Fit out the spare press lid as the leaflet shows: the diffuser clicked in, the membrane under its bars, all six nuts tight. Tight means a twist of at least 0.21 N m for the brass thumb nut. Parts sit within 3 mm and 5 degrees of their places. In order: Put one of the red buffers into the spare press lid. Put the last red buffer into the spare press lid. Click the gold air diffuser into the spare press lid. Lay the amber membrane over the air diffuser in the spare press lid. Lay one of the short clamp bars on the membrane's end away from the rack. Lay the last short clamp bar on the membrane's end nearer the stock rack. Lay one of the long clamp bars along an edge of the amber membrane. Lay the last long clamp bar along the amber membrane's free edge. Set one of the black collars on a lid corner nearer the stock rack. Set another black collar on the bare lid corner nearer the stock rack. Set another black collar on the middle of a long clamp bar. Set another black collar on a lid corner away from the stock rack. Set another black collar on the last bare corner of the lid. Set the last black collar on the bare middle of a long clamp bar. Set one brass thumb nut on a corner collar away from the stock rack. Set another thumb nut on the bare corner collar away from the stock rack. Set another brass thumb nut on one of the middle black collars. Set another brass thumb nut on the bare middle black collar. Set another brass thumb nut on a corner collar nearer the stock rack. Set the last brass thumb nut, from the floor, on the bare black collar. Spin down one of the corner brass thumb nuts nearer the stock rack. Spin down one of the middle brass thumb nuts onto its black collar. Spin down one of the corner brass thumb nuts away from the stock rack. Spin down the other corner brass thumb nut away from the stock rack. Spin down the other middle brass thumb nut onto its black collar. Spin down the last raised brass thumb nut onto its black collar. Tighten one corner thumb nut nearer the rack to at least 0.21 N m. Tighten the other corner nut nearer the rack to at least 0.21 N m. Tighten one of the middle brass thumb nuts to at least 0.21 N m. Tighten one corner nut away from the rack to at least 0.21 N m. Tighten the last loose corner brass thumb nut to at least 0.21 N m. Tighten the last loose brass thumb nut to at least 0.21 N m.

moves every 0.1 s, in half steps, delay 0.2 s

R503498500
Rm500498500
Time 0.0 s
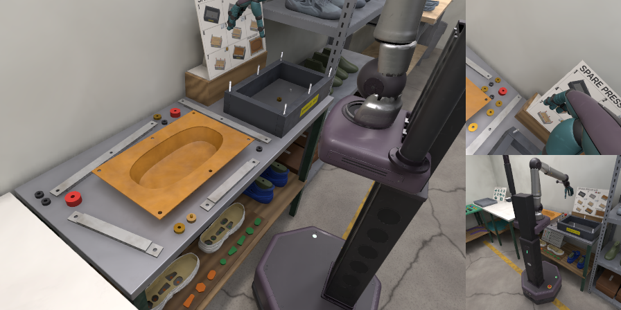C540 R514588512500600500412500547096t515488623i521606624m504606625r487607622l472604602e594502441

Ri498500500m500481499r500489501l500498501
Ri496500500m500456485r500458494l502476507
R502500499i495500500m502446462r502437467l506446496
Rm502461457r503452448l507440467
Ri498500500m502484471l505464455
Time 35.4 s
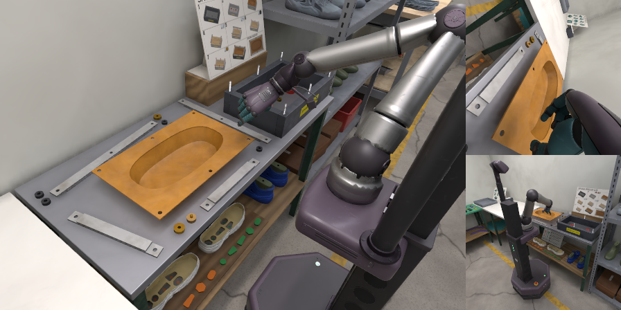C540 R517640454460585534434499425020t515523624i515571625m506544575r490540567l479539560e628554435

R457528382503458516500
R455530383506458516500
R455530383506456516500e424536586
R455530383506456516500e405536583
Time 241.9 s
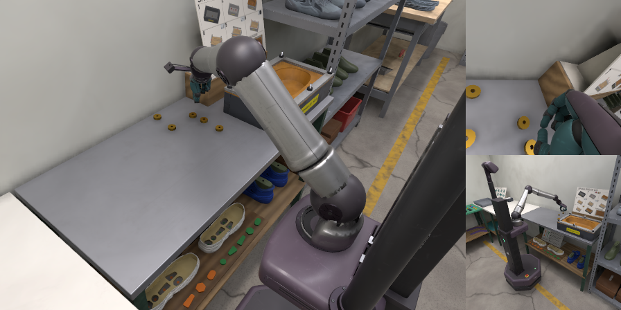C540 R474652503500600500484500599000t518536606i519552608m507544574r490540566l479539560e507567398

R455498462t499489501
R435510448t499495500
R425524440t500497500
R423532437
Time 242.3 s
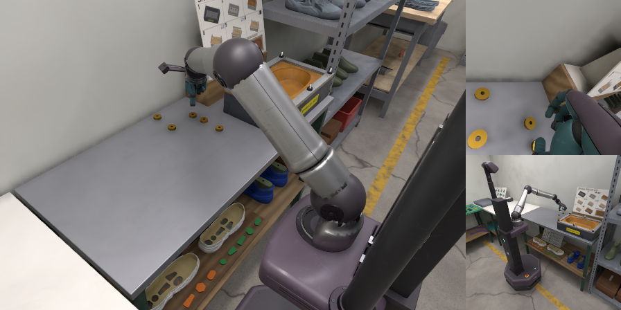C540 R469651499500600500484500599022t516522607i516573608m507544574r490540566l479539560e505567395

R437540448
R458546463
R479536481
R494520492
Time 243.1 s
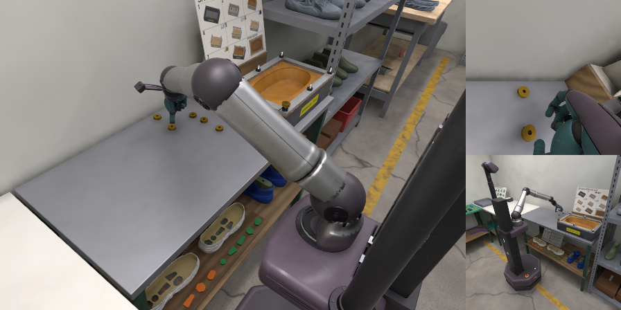C540 R455661487500600500484500599024t517520607i516574608m507544574r490540566l479539560e496574387

R501538502
R500556500
R502560499t501505500i501495500
R502552499
R503540500t500504500i500495500
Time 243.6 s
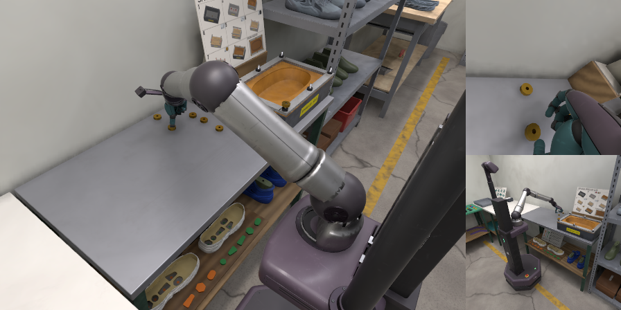C540 R454667487500600500484500599024t517520607i516574608m507544574r490540566l479539560e495576388

R503522500t500502500i501495500
Rt500502500i501495500
Rt500502500i501495500
Rt500499499i500499499m500500499
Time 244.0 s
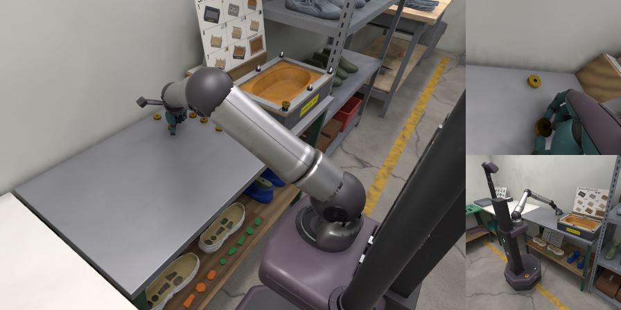C540 R454675487500600500484500599016t517525607i517568608m507544574r490540566l479539560e493580389

Rt500502499i500497498m500500497r500500497l501501498
hold
Rt500504499i500496499m500500497r500500497l501500497
R503494500i501495499m500500497r500500497l500500497
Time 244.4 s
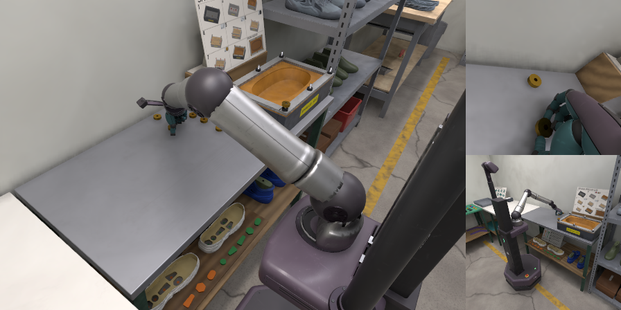C540 R454675487500600500484500599015t517525606i518565608m507544573r490540565l479539559e493580389

R505472503m500500497r500500497
R512448508m500500497r500500497l500500498
R532428522m500500497r500501497l500501498
R555420537
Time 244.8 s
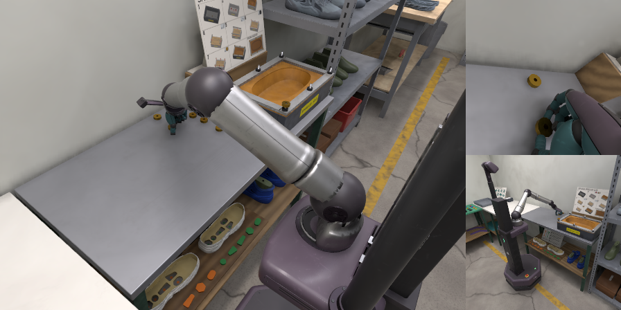C540 R455674487500600500484500599013t517526606i518565608m507544569r490540561l479540555e493579389

R575420551498498501500m500500497l500501498
R584424555
R587428559m500501499r500501499
R587430559
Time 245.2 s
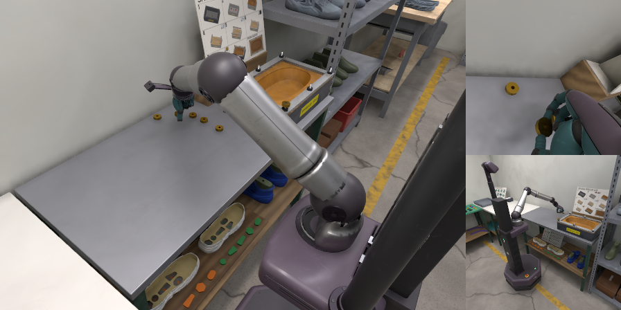C540 R462661493500600500484500599013t517527607i518566608m507544566r490541558l478541553e500571392

R589434561e549472532
R590436560e547478534
R592440561e548482535
R593442563e552484540
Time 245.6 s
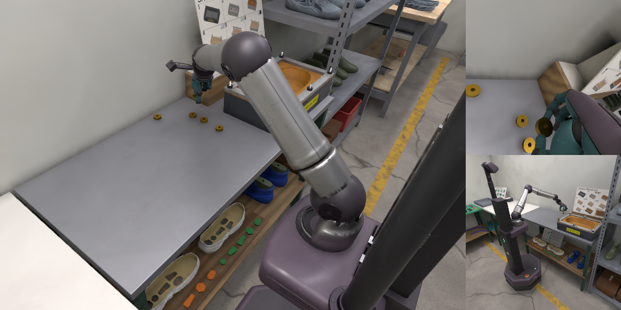C540 R478649503500600500483500599013t517527607i518566608m507545565r490542558l478541552e510564399

R593444563
R590448560
R577460550
R561474540
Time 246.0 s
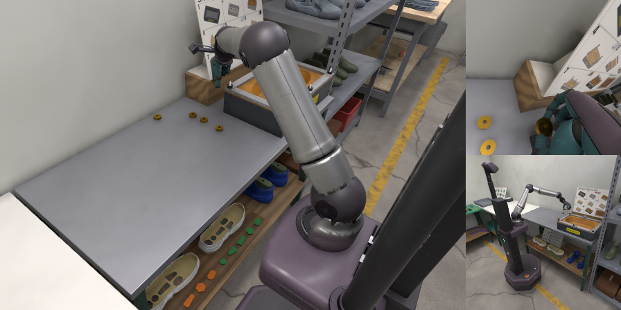C540 R494638515500600500483500599013t517527607i518566608m507545565r490542558l478541552e519561405

R536486524
hold
hold
hold
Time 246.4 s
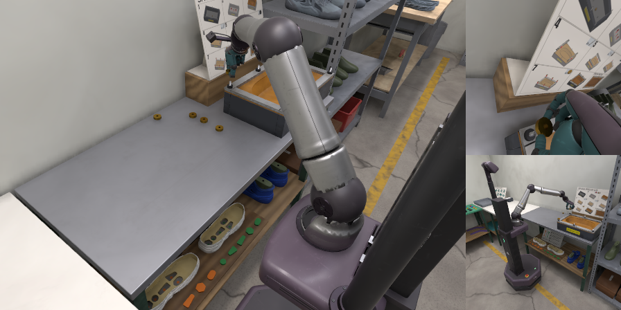C540 R505633523500600499483501599013t517527607i518566608m507545565r490542558l478541552e526560411

hold
hold
R500498497
R499498496
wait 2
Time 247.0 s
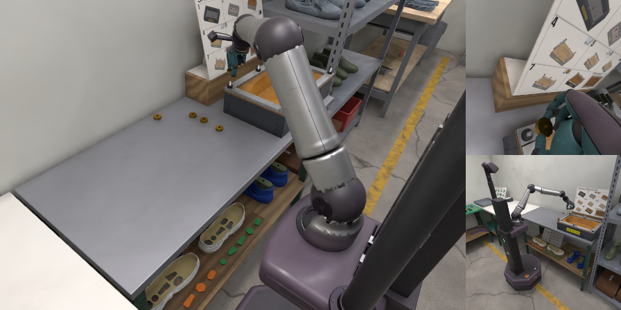C540 R505633523500600500483500599013t517527607i518566608m507545565r490542558l478541552e526560411

hold
R504512499
R504526499
R504536499
R503534497
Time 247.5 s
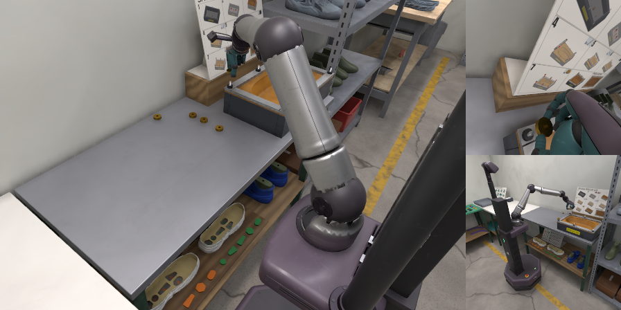C540 R505633523500600500483500599013t517527607i518566608m507545565r490542558l478541552e526560411

R503520497
R502508499
R502500499
hold
